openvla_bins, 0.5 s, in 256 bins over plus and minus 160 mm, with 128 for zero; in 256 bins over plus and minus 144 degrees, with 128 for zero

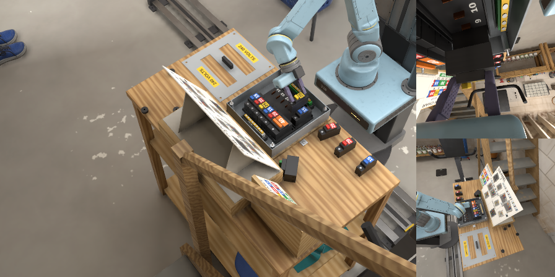R 325 -163 1836, 43 85 31, 81 -52 27, 43. Base. Camera 1613, -6 -54 -84

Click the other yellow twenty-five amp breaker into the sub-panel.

129 141 150 128 128 128 118 128 128 128
